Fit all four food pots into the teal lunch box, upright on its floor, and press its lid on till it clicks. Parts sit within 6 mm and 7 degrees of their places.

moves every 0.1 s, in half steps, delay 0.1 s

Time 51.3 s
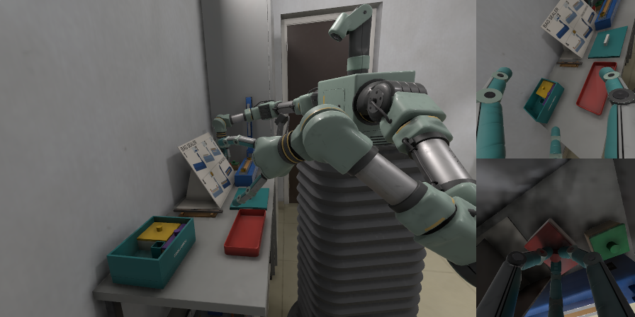C514 R471588598499600498594501535012t500486646i511506646m488508646e542516590 L501543390442543569579510560142t500582647i571459647m429459647e589559328

R557388498500532500500t500518490i478488485m523486484
R556402492498542499500t500520488i476487482m525484481
R552416487498546499500
R546430483498548499500t500519489m524485482
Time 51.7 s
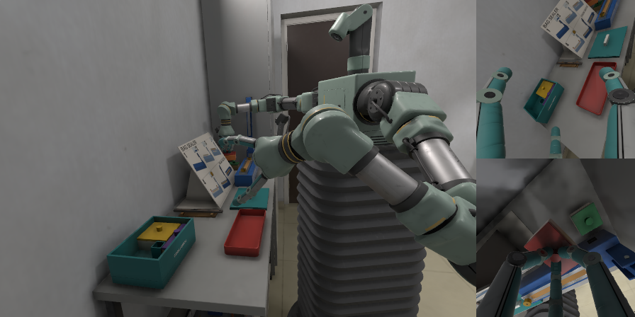C514 R480571598499600498598502518011t500487646i511506646m488508646e552510595 L502543390442543569579511560142t500582647i571459647m429459647e589559328

R541436479500548500500i476488483
R537442474500548500500
R533446469500548500500
R530452462500548500500
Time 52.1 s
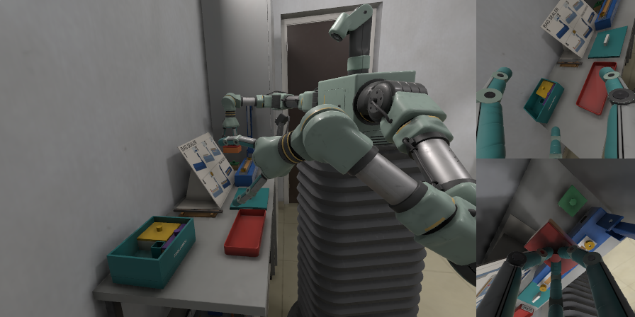C514 R486561594498600498599502490011t500487646i511506645m488508646e558508598 L501543390442543569579510560142t500582647i571459647m429459647e588559328

R527454456500548500500
R527458449500548500500
R525460442498546499500
R524462432498546499500
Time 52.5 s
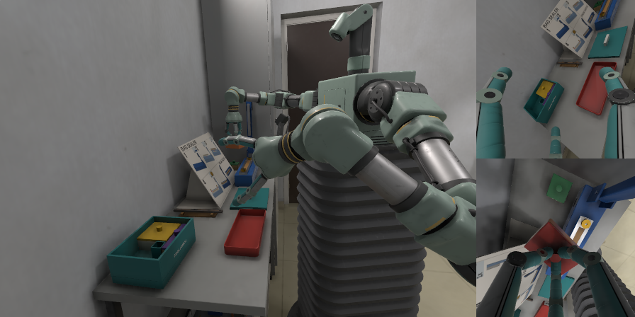C514 R490554587497600499593502462011t500487646i511506645m488508646e561507599 L502543390442543569579510560142t500582647i571459647m429459647e588559328

R523462424498548499500
R526460409500548500500
R526458397500546500500
R530456388500540500500i476489484
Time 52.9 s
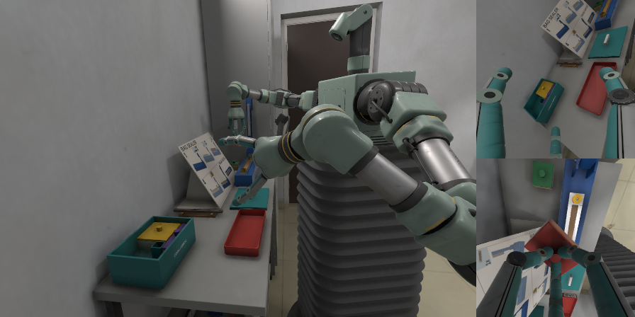C514 R494548574497600499579502439011t500487646i511506645m488508646e559506598 L501543390442543569579510560142t500582647i571459647m429459647e588559328

R531454386498534499500
R529460399498522499500
R525468420498514499500
R516480451
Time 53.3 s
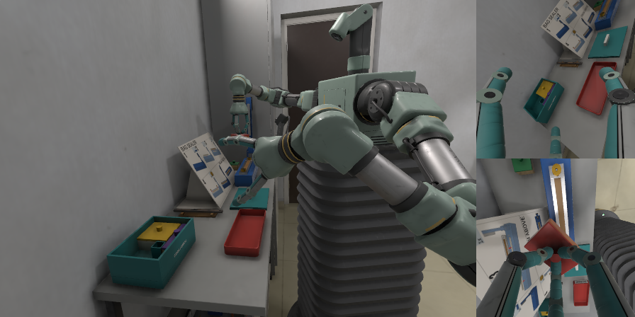C514 R498541556497600500567502425011t500487646i511506645m488508646e553504596 L501543389442543569579510560142t500582647i571459647m429459647e588559328

hold
R504494493
hold
hold
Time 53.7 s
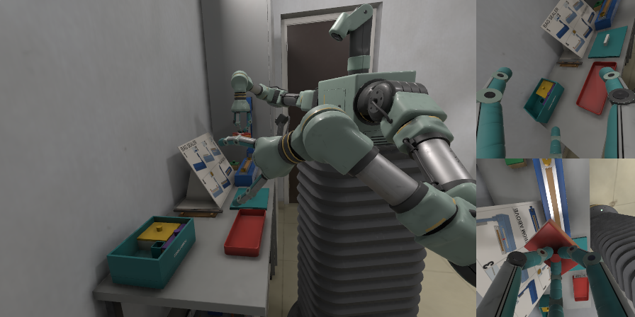C514 R500540551498600500565501424011t500487646i511506645m488508646e552503595 L502543389442543569579510560142t500582647i571459647m429459647e588559328

hold
B501503504
B504511514
B508522530
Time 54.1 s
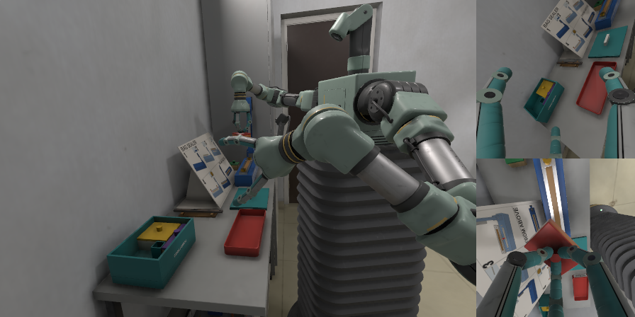C514 R498540550498600499566501425011t500487646i511506645m488508646e549503593 L502543388441543568578511561142t500582647i571459647m429459647e590559326

Ri476490484m525485482 B511534545
B514544558
B516552567
B517556574
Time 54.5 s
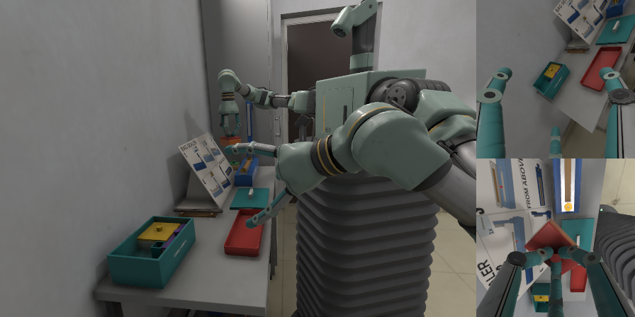C514 R481540514498600499577501436011t500487646i511507645m488508646e525503565 L510543354431543559568510573142t500582647i571459647m429459647e607560308

B517557576
B516555573
B515550566
B513543557
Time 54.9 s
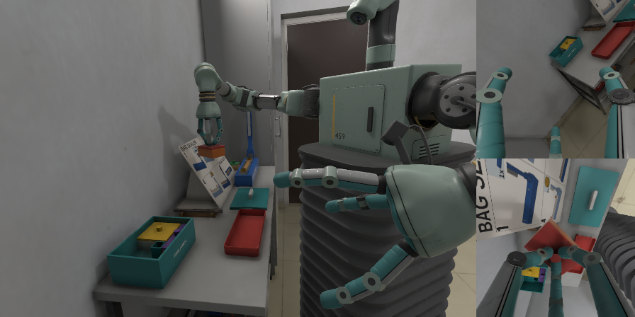C514 R469540464498600499588501453011t500487646i511507645m488508646e502503525 L530543314421542543552510585142t500582647i571459647m429459647e634559289

B511533544
B507521529
B503509513
Ri476491485
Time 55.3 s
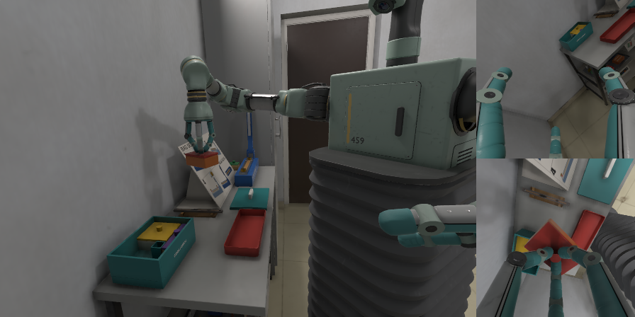C514 R467539441498600499592501462011t500487646i511507645m488508646e494503505 L542543297417542536544510589142t500582647i571459647m429459647e647559282

hold
hold
hold
hold
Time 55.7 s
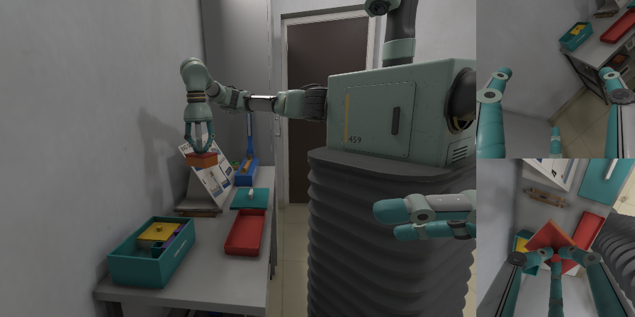C514 R466540443498600498592501462011t500487646i511507645m488508646e493503505 L541543299417543536544511589142t500582647i571459647m429459647e646559283

hold
hold
hold
hold
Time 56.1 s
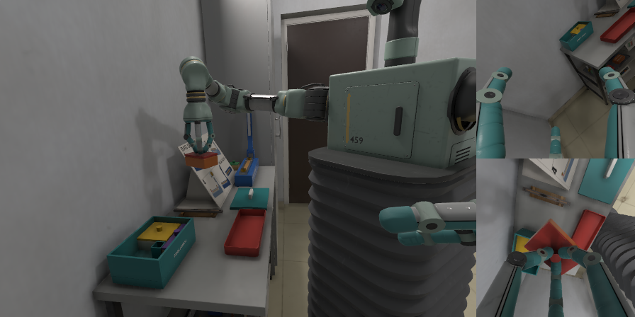C514 R466540442498600499592501462011t500487646i511507645m488508646e493503505 L541543298417543536544510589142t500582647i571459647m429459647e646559282

hold
hold
hold
R492506483500502500500
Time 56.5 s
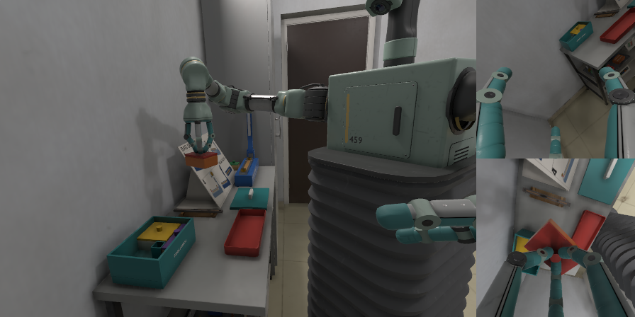C514 R466540443498600498592501462011t500487646i511507645m488508646e493503505 L541543298417543536544510589142t500582647i571459647m429459647e646559282

R479516467500506500500
R463530441500516500500
R451538423500526500500
R446542415500536500500t501519489i476492485
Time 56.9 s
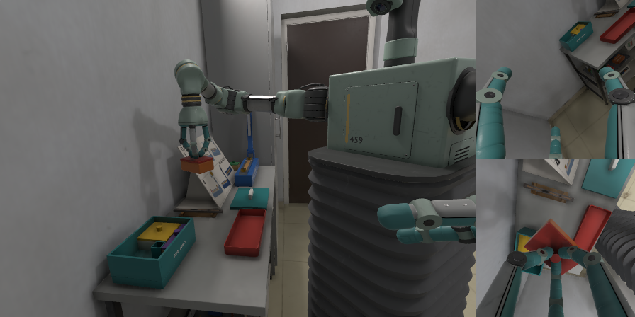C514 R461544435498600499589501455011t500487646i511507645m488508646e488505498 L541543299417543536544511589142t500582647i571459647m429459647e646559282

R448540419500544500500
R453536427499548502500
R457532435499548502500
R459530439501548503500
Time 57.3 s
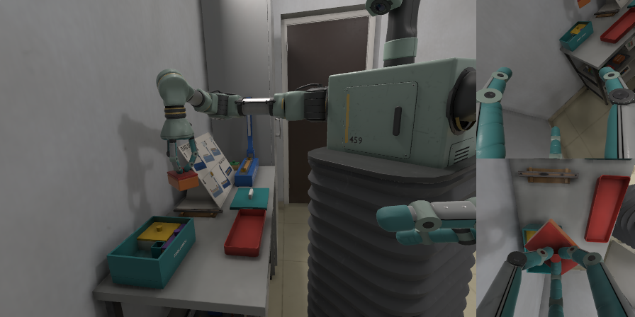C514 R452551421498600499574501433011t500487646i511507645m488508646e481509485 L541543298417543536544510589142t500582647i571459647m429459647e646559282

R463528441499548502500
R464528442499548502500
R464528442499548502500
R464530442500548500500
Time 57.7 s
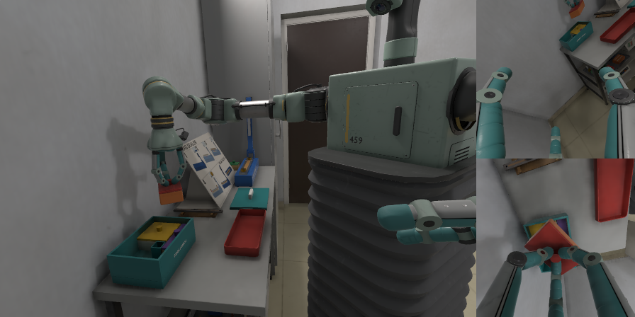C514 R446557411498600500553501415011t500487646i511507645m488508646e477513474 L541543298417543536544510589142t500582647i571459647m429459647e646559282

R461530440500548500500
R457534435500548500500
R449538429501548503500t501519488m526486481e485514401
R439544425501542503500e488514388
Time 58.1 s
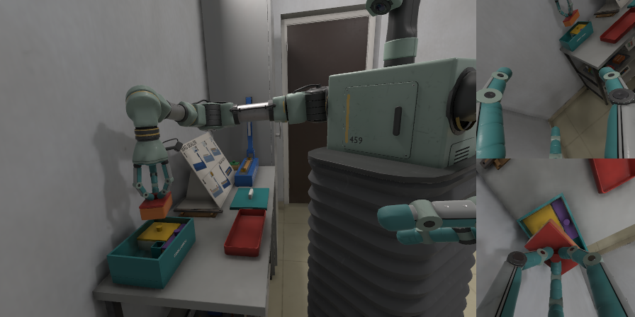C514 R438563400498600501527501404011t500487646i511507645m488508646e474516460 L541543298417543536544510589142t500582647i571459647m429459647e646559283

R436548428501534503500e495514386
R446548444499522502500
R466544465
R483528486
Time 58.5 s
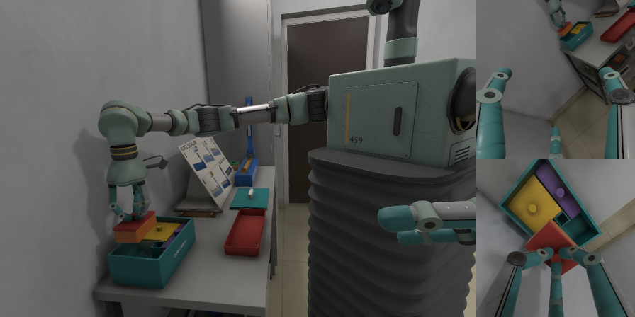C514 R428571390498600501512502401011t500488645i511508645m488508646e474519444 L541543298417543536544510589142t500582647i571459647m429459647e647559283

hold
hold
hold
hold
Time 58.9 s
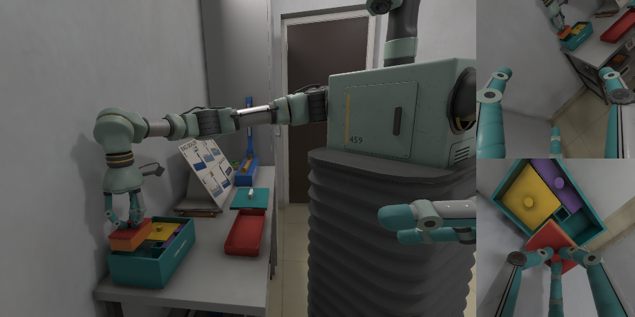C514 R427573389497600501512501401011t500488645i511508645m488508646e474520443 L541543298417543536544510589142t500582647i571459647m429459647e647559283

hold
R503498502500502500500
R504502505497504501500
R504506508496504499500
R503508509494504501500
R504510508496504499500
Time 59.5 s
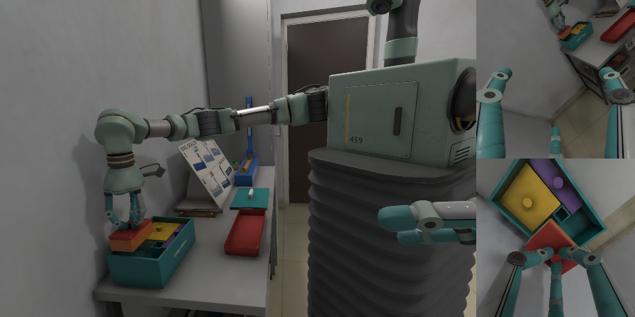C514 R428574390498600500510500400011t500488645i511508645m488508646e474521445 L541543298417543536544510589142t500582647i571459647m429459647e647559283

R504510505
R502510504
R501512503
R500512500
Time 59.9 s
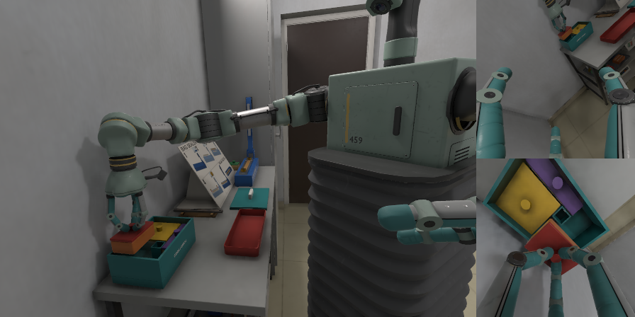C514 R428576390498600498508498400011t500488645i511508645m488508646e474523446 L541543298417543536544510589142t500582647i571459647m429459647e647559283

R500510500
R498510499
R499510502
R500510500t501518489m527486480
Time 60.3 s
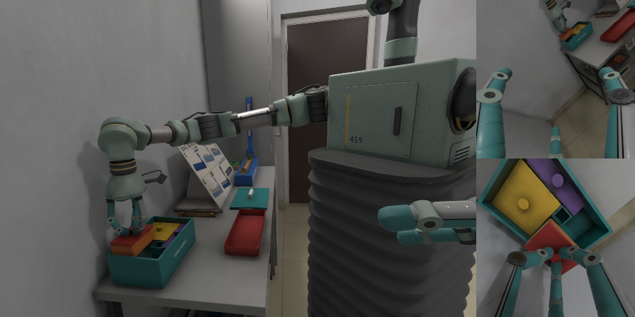C514 R427579390498600498508498400011t500488645i511508645m488508646e475524445 L541543298417543536544510589142t500582647i571459647m429459647e647559283

R502510501
R502510501
R503512502
R503512502
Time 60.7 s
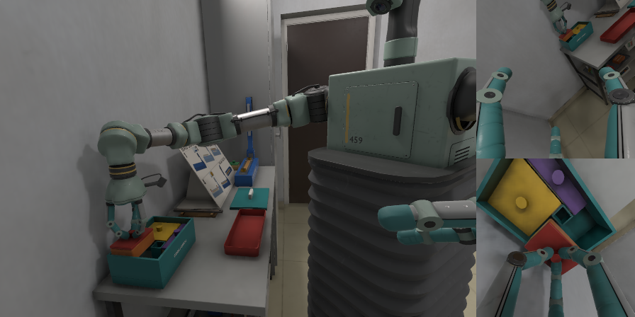C514 R427581390498600498508498400011t500488645i511508645m488508646e475526444 L541543298417543536544510589142t500582647i571459647m429459647e647559283

R503512502
R502510501
R501510503
R502510504
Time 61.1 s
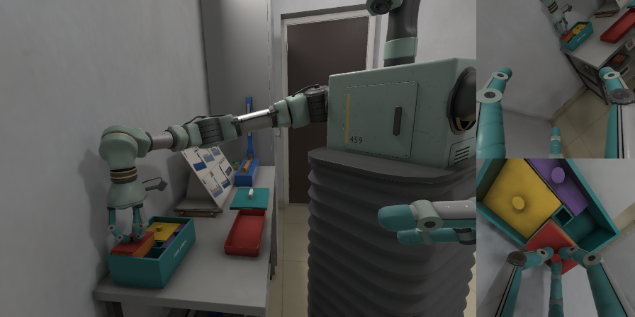C514 R427584389498600498508498400011t500488645i511508645m488508646e475527444 L541543298417543536544510589142t500582647i571459647m429459647e647559283

R502512504
R503512502
R502512501
R502510501
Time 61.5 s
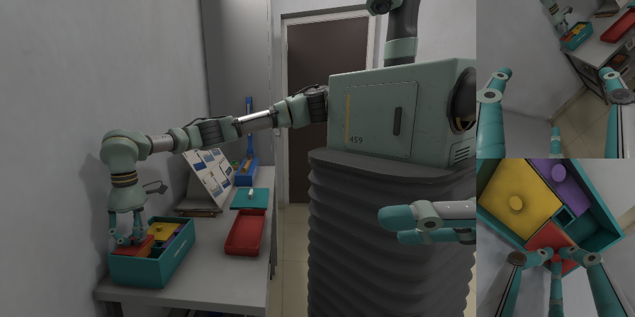C514 R427586390498600498508498400011t500488645i511508645m488508646e475529444 L541543298417543536544510589142t500582647i571459647m429459647e647559283

R502510504
R502510504
R503512502
R502512501
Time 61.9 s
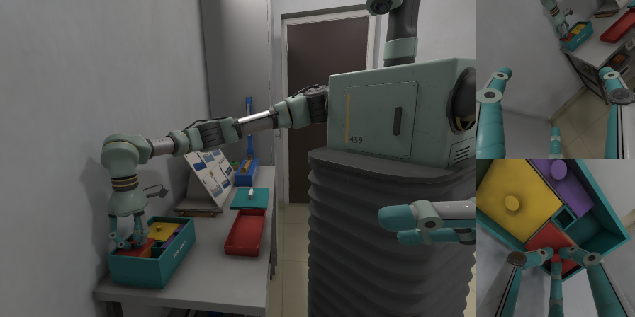C514 R427589390498600498508498400011t500488645i511508645m488508646e476530444 L541543298417543536544510589142t500582647i571459647m429459647e647559283

R502512501
R502508501
R503504502
R503496502
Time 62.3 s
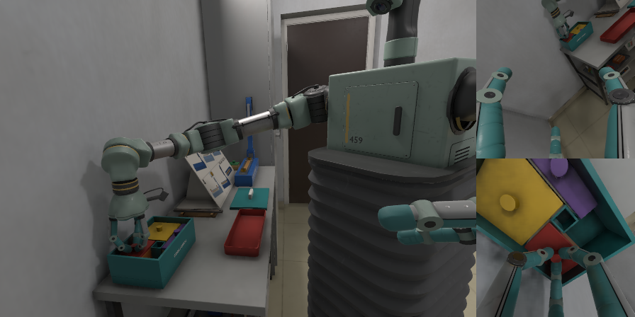C514 R427591389498600498508498400011t500488645i511508645m488508646e476531443 L541543298417543536544510589142t500582647i571459647m429459647e647559283

Rt501517490i476492486m528486480
hold
hold
hold
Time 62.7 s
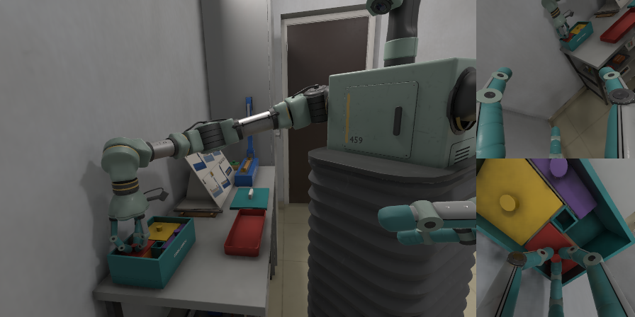C514 R427590389498600498508499400011t500488645i511508646m488508646e476531443 L541543298417543536544510589142t500582647i571459647m429459647e646559283

hold
R502498504t501511494i485495492m518491489
Rt500502499i497499499m503498499
Rt500499500i501501500m499500500
Rt500498500i502501500m498501500
Rt500497500i503502500m498501500
Rm498501500
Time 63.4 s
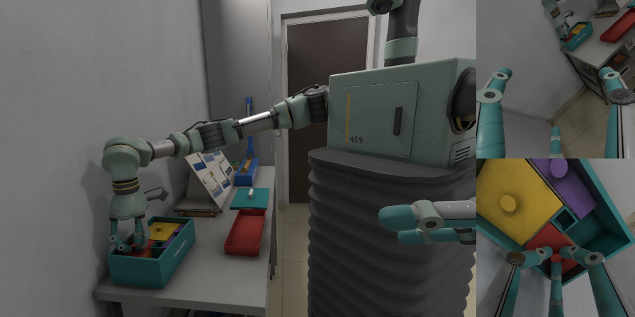C514 R427590390498600498508498400017t500484646i513509646m485510646e476531444 L541543298417543536544510589142t500582647i571459647m429459647e647559283

Rt500497500m498501500
Ri502501500
hold
Ri502501500m498501500
R505490503502500501500t500499500
R510472507505500503500
R522452515511496505500m500499500e493464514
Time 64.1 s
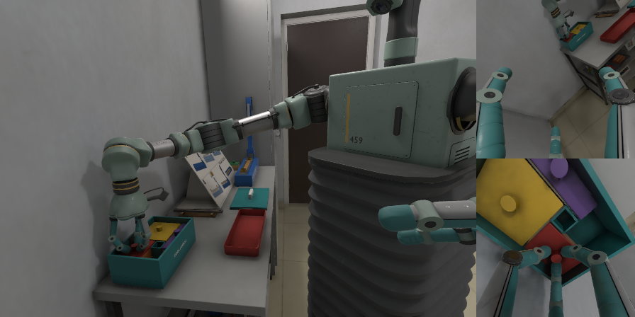C514 R427590390498600499508499400022t500482645i515511646m483511646e476530444 L541543298417543536544510589142t500582647i571459647m429459647e646559283

R539438524520490509500t500499501i501500501e488448521
R553436533528482512500m500499500e490438529
R560444540533474512500t500498501i501499501e491432528
R559452542532468510500i501499500e493432522
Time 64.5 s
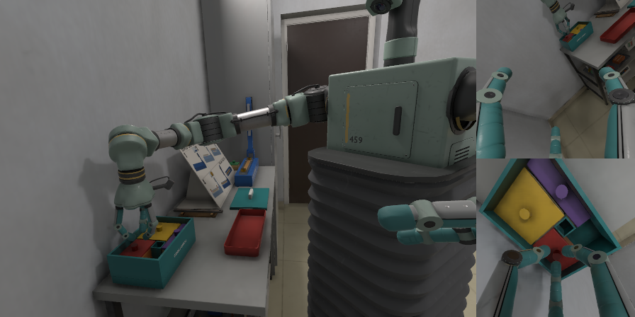C514 R433581394491599510514511402023t500481646i517511646m483510646e474521450 L541543298417543536544510589142t500582647i571459647m429459647e647560283

R553458543530462506500e497442522
R548462540526458501500
R544464539524456497500
R541468540522456496500
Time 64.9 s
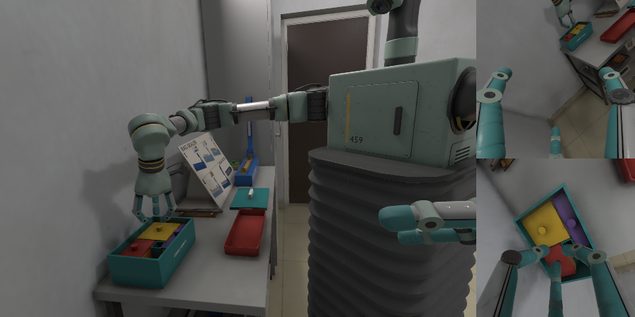C514 R442574401484596524535528410024t500480647i517510646m483510646e474511454 L541543298417543536544511589142t500582647i571459647m429459647e647559283

R538470540521456495500
R536468539518454495500
R536470539517454497500
R534472540515454496500
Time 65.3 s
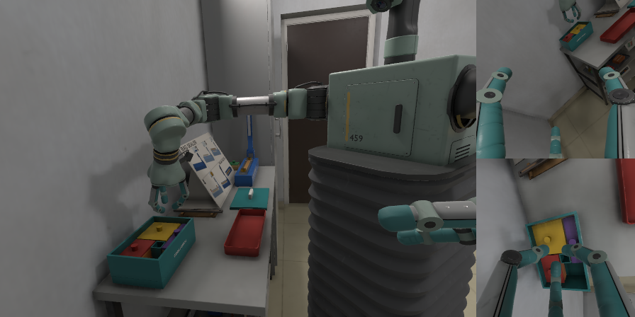C514 R448569407479593530557536426024t500480647i517510646m483510646e474505459 L541543298417543536544510589142t500582647i571459647m429459647e647559283

R534474540514454497500
R531474540514452497500
R531474540513452499500
R530474542511452498500
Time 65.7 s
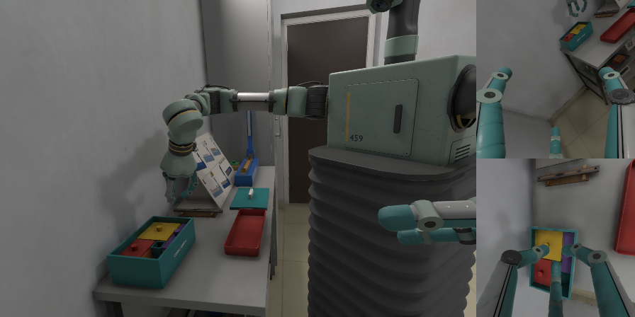C514 R453565414472591530575541448024t500480647i517510646m483510646e476500466 L541543298417543536544510589142t500582647i571459647m429459647e647559283

R529476543511452498500
R525476546514452497500
R524478547515454496500
R520478549516456494500
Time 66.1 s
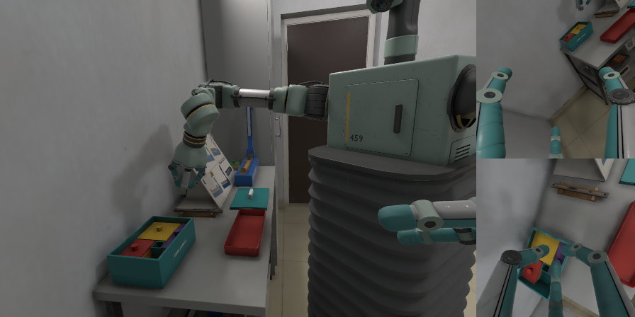C514 R457561420464589528587543474024t500480647i517510646m483510646e478496475 L541543298417543536544510589142t500582647i571459647m429459647e647559283

R517478553517458490500
R514476555516462487500
R511478556516472484500
R506480548512482486500
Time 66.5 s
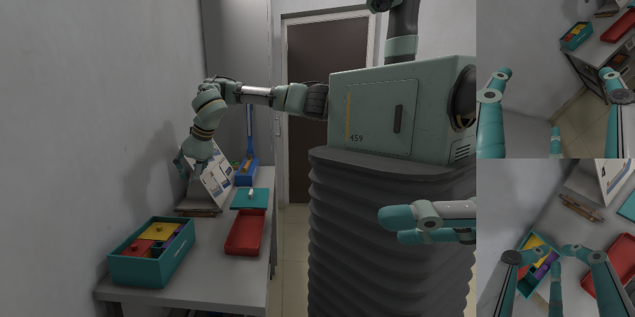C514 R459557429463589527592539500024t500480647i517510646m483510646e482492483 L541543298417543536544510589142t500582647i571459647m429459647e647559283

R505488532507490490500
R502492516503496495500
hold
hold
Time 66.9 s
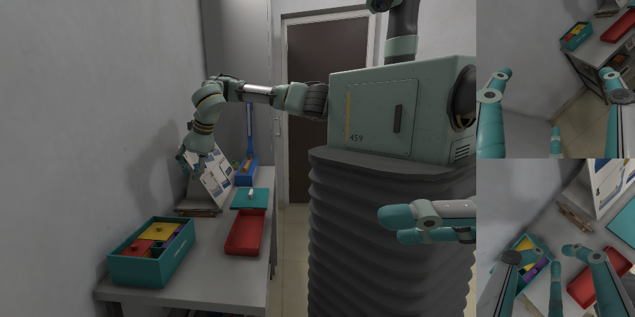C514 R460556434466590529594534507024t500480647i517510646m483510646e484491487 L541543298417543536544510589142t500582647i571459647m429459647e647559283

hold
B499498498
B497492488
B492481472
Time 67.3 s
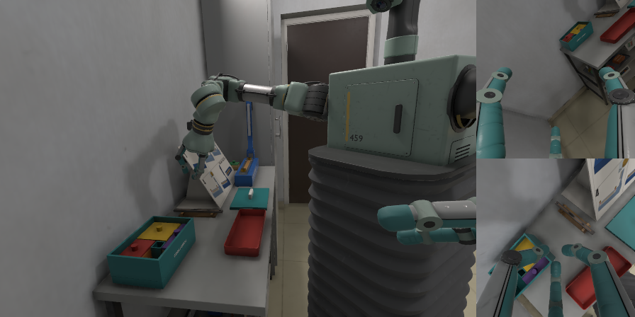C514 R460555435466589529594533507024t500480647i517510646m483510646e484491489 L540543299417542536544510589142t500582647i571459647m429459647e645559284

B487470455
B483460442
B480454432
B478451427
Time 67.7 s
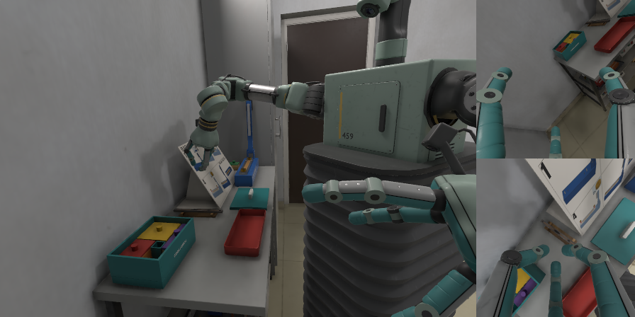C514 R464555468470589534594533494024t500480647i517510646m483510646e497491523 L525543322423542547556510582142t500582647i571459647m429459647e624559294

B477451427
B479454432
B482460441
B487469454
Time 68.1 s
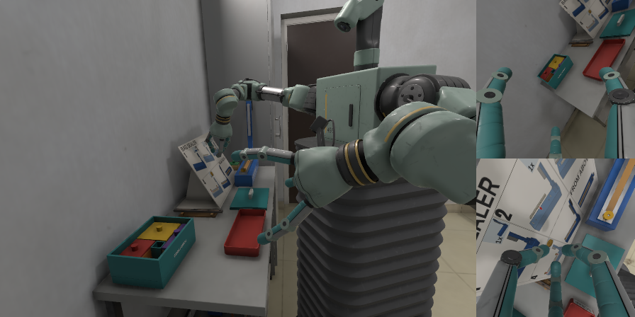C514 R477556517478590538591533475024t500480647i517510646m483510646e519491561 L508543362434543561571511569142t500582647i571459647m429459647e601559313

B491480469
B496491486
hold
hold
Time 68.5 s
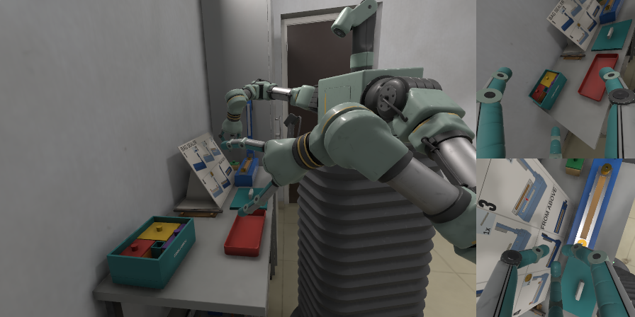C514 R485556533481590540589533468024t500480647i517510646m483510646e527491570 L504543377438543566576511564142t500582647i571459647m429459647e595559319

hold
hold
hold
hold
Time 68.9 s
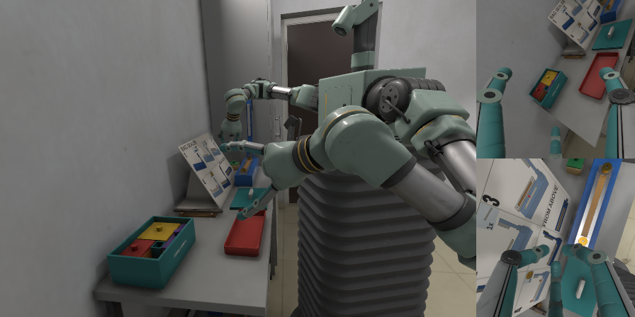C514 R484555531481589540589533468024t500480647i517510646m483510646e527491570 L504543375438542566576510564142t500582647i571459647m429459647e595559319

hold
hold
hold
R503500499 L503500499
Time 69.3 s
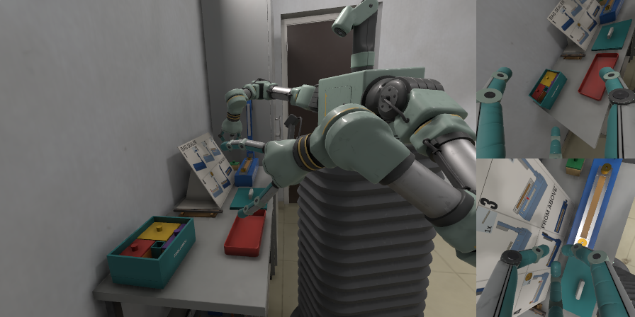C514 R484556532481589540589533468024t500480647i517510646m483510646e527491570 L504543375438543566576510564142t500582647i571459647m429459647e595559319

R503504502e498508499 L503504502e497506501
R503508502 L503506502e497510501
hold
hold
